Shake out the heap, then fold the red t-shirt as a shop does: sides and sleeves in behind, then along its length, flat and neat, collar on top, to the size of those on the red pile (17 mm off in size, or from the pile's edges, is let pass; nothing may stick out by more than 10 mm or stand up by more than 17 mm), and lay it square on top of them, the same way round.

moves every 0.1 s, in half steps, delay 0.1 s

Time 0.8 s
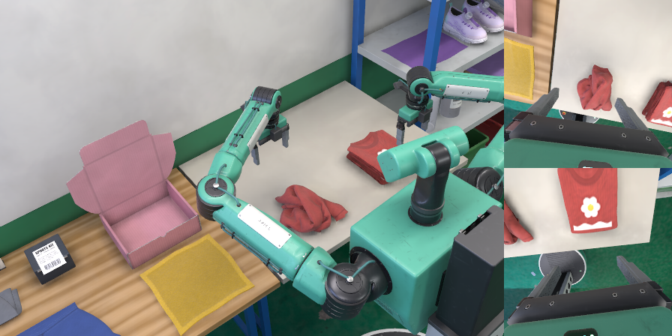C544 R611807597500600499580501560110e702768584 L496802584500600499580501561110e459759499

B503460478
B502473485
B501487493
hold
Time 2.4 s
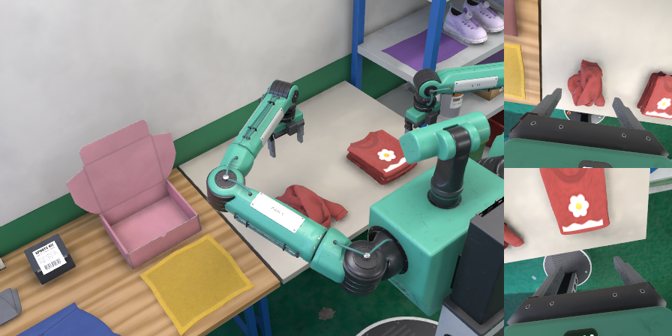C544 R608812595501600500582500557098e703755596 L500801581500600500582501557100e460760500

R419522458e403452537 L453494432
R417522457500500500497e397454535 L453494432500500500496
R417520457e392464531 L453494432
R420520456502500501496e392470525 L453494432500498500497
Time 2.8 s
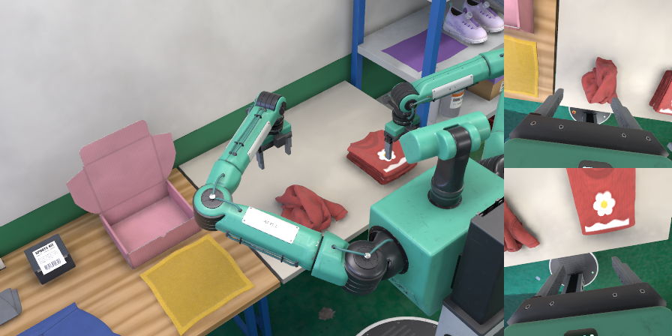C544 R588818585501600499582500557091e676742605 L488800565500600500582500557093e450761481

R422522457501498503500e391474518 L453494432e477504429
R419522458499498502496e389480515 L454494430498500499497e480504428
R420520461e389486509 L456492430
R419522458500500500496 L453494432500500500496
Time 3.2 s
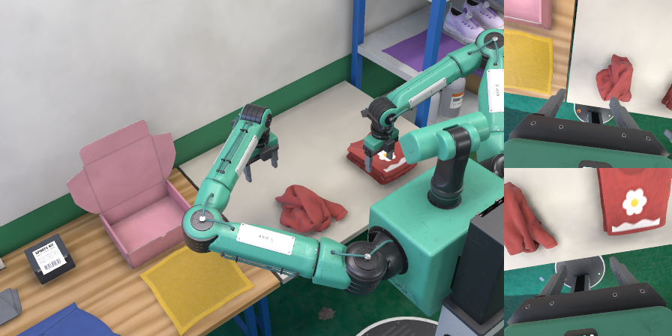C544 R571823577501600500582500558083e652737608 L478799550500600500582500557087e445762465

R421522459 L453494432
R421522459501500503496 L455494432500500500497
R421522459e398506491 L455494432
R428520463e406504485 L460494438
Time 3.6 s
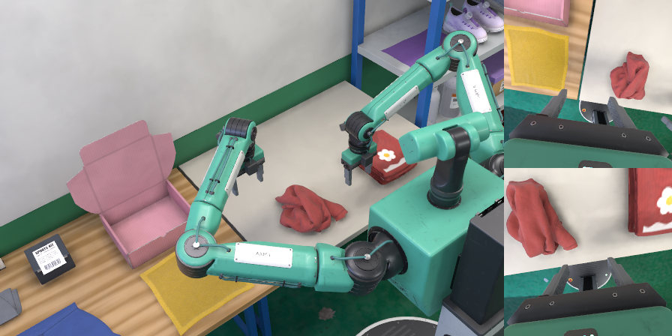C544 R553828568501600500582499558075e629737607 L467798536500600501582500557080e443766448

R457512477 L477494461
R488502492 L494496485
R504498501
hold
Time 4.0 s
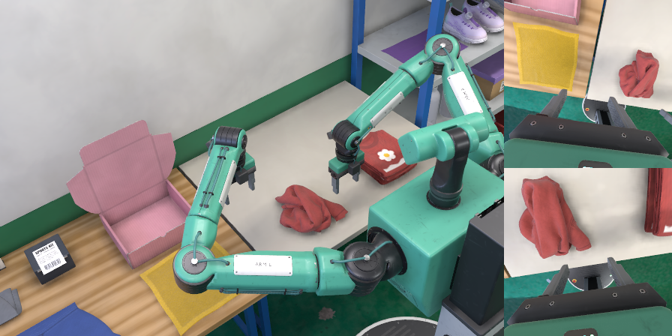C544 R547830564501600500582499558075e622737605 L464798530500600500582500557080e443767443

hold
hold
R503498499 L503498499
R504496499 L504496499
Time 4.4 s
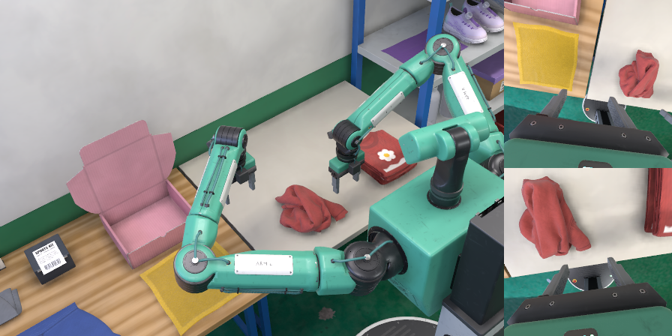C544 R547830564500600500582500558075e622737605 L464798530500600500582500557080e443767443

hold
R504498499
hold
hold
R498532499500500500496
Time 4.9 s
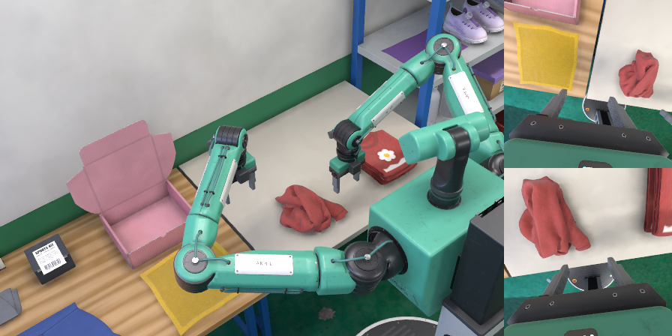C544 R547830564500600500582500558075e622737605 L464797530500600500582500557080e443767443

R494564498500500500493
R492578497e463540509
R492574499500498500496e463536504
R494576498
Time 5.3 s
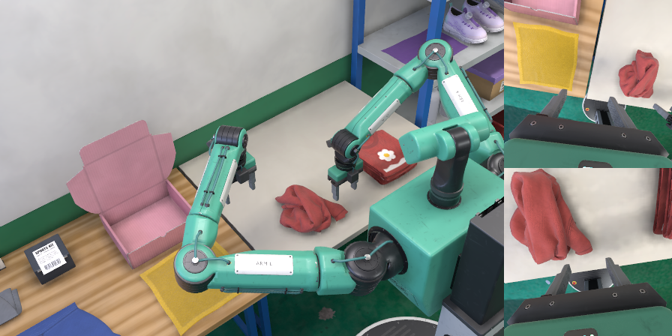C544 R546843564501600500582499558064e614745607 L464797530500600500582500557080e443767443

R494572498499500502500
R498554499
R500534500
R503524499
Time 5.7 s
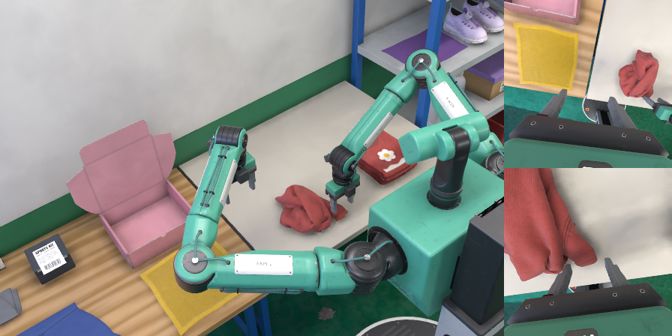C544 R544856564500600500581500558064e610751608 L464797530500600500582500557080e443767443

R503524499
R502524501
R502524501
R503514499
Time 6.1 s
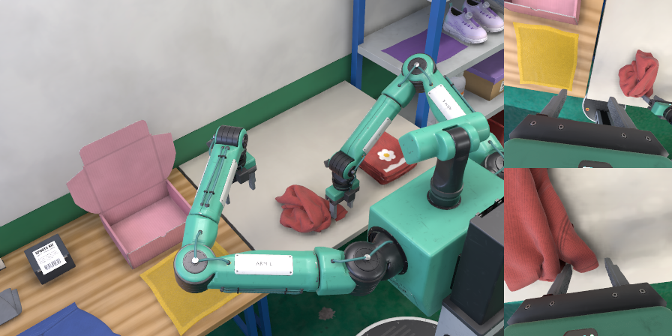C544 R544862564500600500581500558064e608755608 L464797530500600500582500557080e443767443

hold
R503498499
hold
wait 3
R504498501
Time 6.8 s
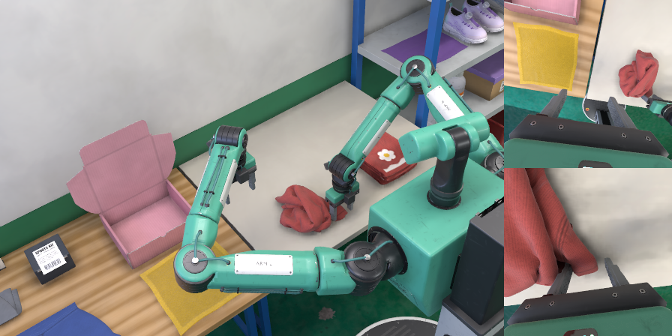C544 R544864564500600500581500558064e608756608 L464797530500600500582500557080e443767443

Re497496497
hold
hold
hold
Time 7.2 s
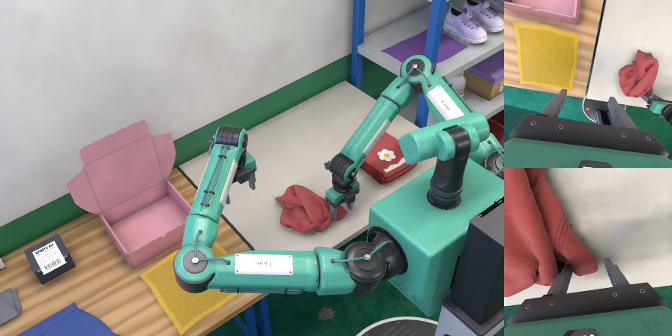C544 R544864564500600500581500558064e607755608 L464797530500600500582500557080e443767443

R503504499
R503506499
R503504499
hold
hold
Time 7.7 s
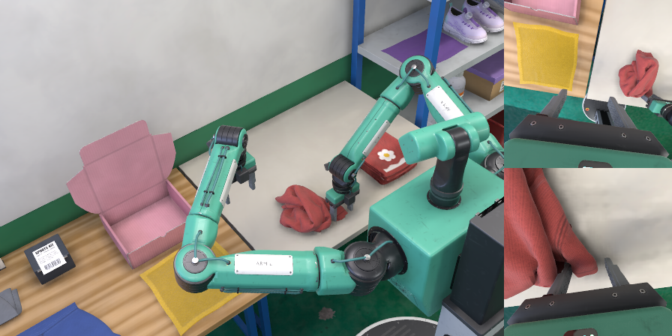C544 R545865564500600500581500558064e607756608 L464797530500600500582500557080e443767443

R502502501
R502504501
R502504501
hold
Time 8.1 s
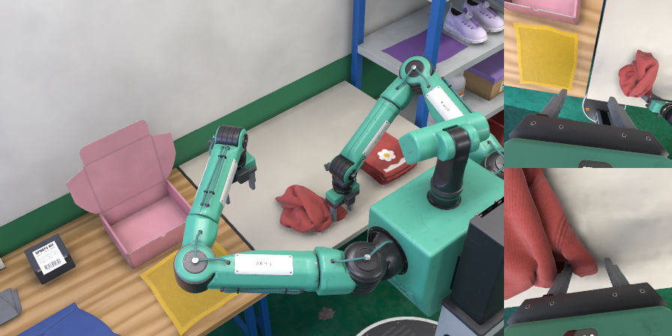C544 R544865564500600500581500558064e607756608 L464797530500600500582500557080e443767443

hold
hold
R503502499500500500489
hold
hold
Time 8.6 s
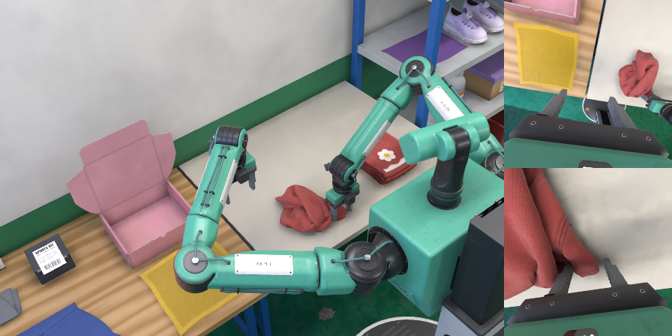C544 R544865564500600499581501558053e607757608 L464797530500600500582500557080e443767443

R504502501503500499500
R504502501503500499490
hold
R502502501500500500497
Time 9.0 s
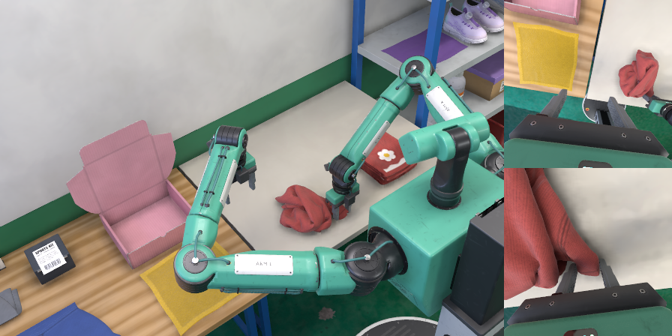C544 R544865564500600500581500558043e607756608 L464797530500600500582500557080e443767443

hold
R504502501501500498490
R504502499501500498490
hold
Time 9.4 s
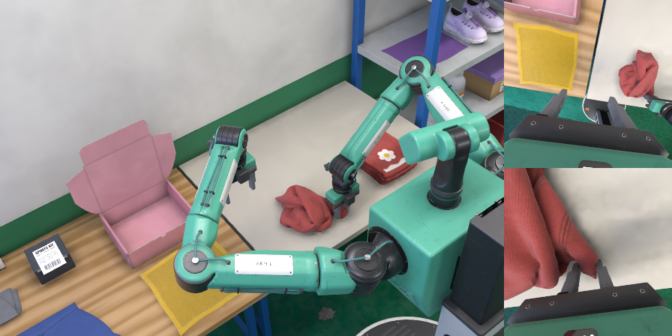C544 R544865564500600500581500558030e607757608 L464797530500600500582500557080e443767443

hold
R504502501502500501490
hold
hold
hold
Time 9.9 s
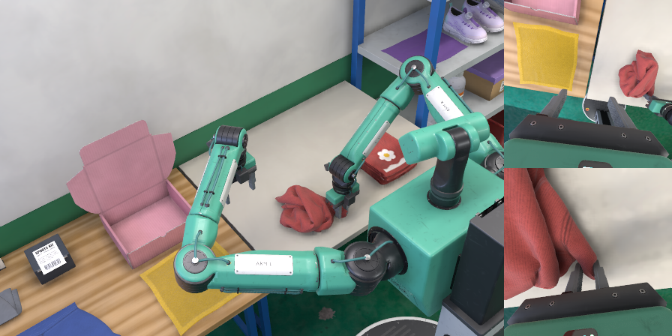C544 R544865564500600500581500558021e607756608 L464797530500600500582500557080e443767443

R503502499500500500490
hold
R502502501500500500497
hold
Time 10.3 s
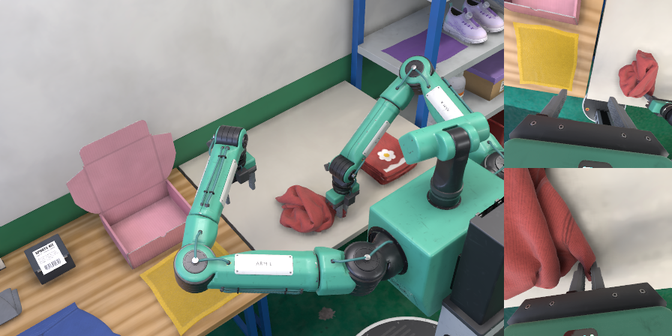C544 R544865564500600500581500558008e607756608 L464797530500600500582500557080e443767443

hold
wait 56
R494472504
R487442508
R482428509
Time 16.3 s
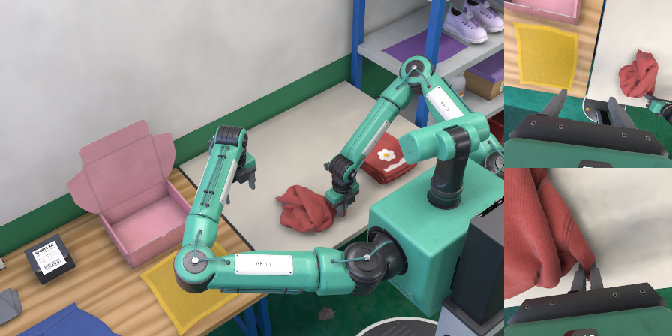C544 R543861565500600500581500558008e609753608 L464797530500600500582500557080e443767443

R481428506
R480428508e508466490
R480426510e508464488
R477420511505496504500
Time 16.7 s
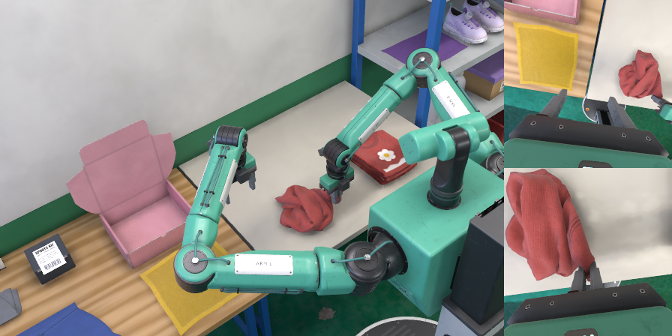C544 R539848567500600500581500558008e611748607 L464797530500600500582500557080e443767443

R476412515508492507500
R473406516510492508500
R473406516511492510500e513456481
R474408514511490510500e511456480
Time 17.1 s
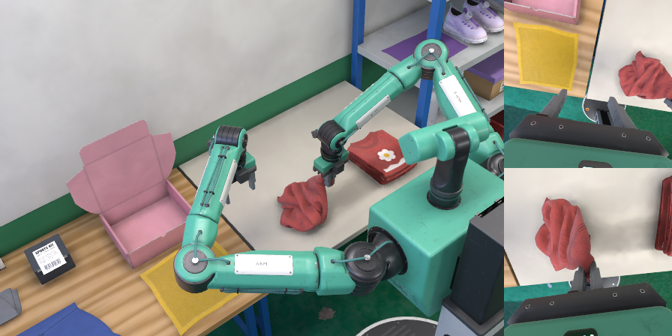C544 R532827570495600506578500562008e615736603 L464797530500600500582500557080e443767443

R474406514511490510500e510462482
R473406516510492508500e510466482
R473408516510492508500e508470482
R471406516511490510500e506470481
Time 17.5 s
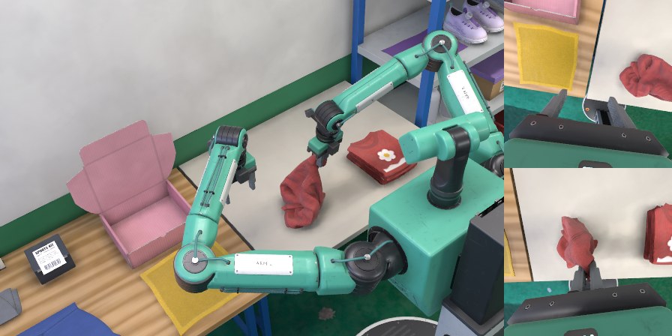C544 R526807574488598513574500567008e617728598 L464797530500600500582500557080e443767443

R474406514511490510500e508470482
R480404514514492515500e516468482
R487400515517494518500e527466482
R491398514516494520500e530468480
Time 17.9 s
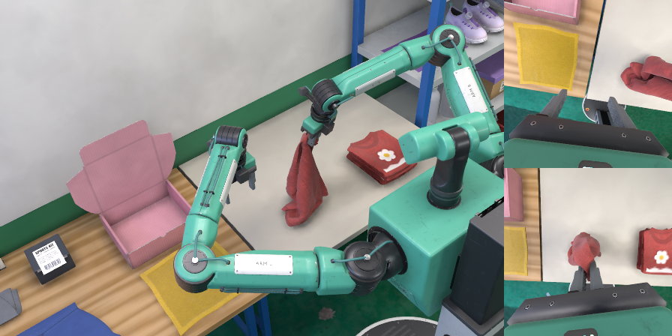C544 R521789577479596520569500572008e620722595 L464797530500600500582500557080e443766443

R491396514516494520500e531470483
R491398514516494520500e529474484
R489396513518494521500e527476484
R490398511518494521500e525478483
